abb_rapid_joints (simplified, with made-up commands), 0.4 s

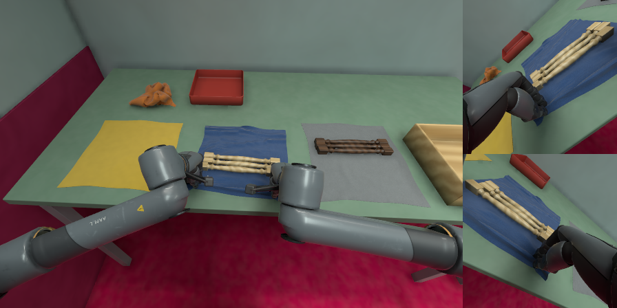R joints 28 58 -62 138 14 -88 87, 446 -120 17, 0 1 -100, 99 -13 0, 0, tips 16 39 125, 24 52 125, 6 51 125, -13 48 121. L joints 22 49 -50 131 17 -81 62, 481 102 17, -1 -1 -100, -99 13 1, 0, tips 16 -36 125, 24 -50 125, 6 -50 125, -13 -47 121. Torso joints 584. Base. Head 0 49. Camera 127 0 536, 66 0 -75, 0 -100 0
T_ROB_R: MoveAbsJ [28.5,58.2,-61.7,138.0,13.6,-88.2,86.9], v10, fine, tool0;
T_ROB_R: g_MoveTo 0.0;
T_ROB_R: Set_thumb [16.5,39.0,124.8];
T_ROB_R: Set_index [23.9,52.1,125.4];
T_ROB_R: Set_middle [5.6,50.6,125.3];
T_ROB_R: Set_ring [-12.6,47.9,121.1];
T_ROB_L: MoveAbsJ [22.0,49.2,-49.6,131.2,16.8,-80.6,61.8], v10, fine, tool0;
T_ROB_L: g_MoveTo 0.0;
T_ROB_L: Set_thumb [16.5,-35.8,124.6];
T_ROB_L: Set_index [23.8,-50.4,124.9];
T_ROB_L: Set_middle [5.6,-49.7,125.4];
T_ROB_L: Set_ring [-12.6,-47.5,120.7];
Set_torso [583.8];
Set_base [0.0,0.0,0.0];
Set_head [0.1,48.7];

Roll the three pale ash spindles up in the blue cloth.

T_ROB_R: MoveAbsJ [28.6,58.0,-61.7,137.2,13.9,-87.8,86.6], v10, fine, tool0;
T_ROB_R: Set_thumb [17.5,54.5,120.2];
T_ROB_R: Set_index [22.9,42.4,122.5];
T_ROB_R: Set_middle [5.6,45.7,123.5];
T_ROB_R: Set_ring [-13.1,47.8,121.1];
T_ROB_L: MoveAbsJ [22.3,48.9,-49.8,130.0,17.0,-80.1,61.5], v20, fine, tool0;
T_ROB_L: Set_thumb [18.4,-53.2,119.9];
T_ROB_L: Set_index [23.7,-44.5,122.5];
T_ROB_L: Set_middle [5.6,-44.7,123.4];
T_ROB_L: Set_ring [-13.1,-47.8,120.5];
Set_head [0.2,48.6];
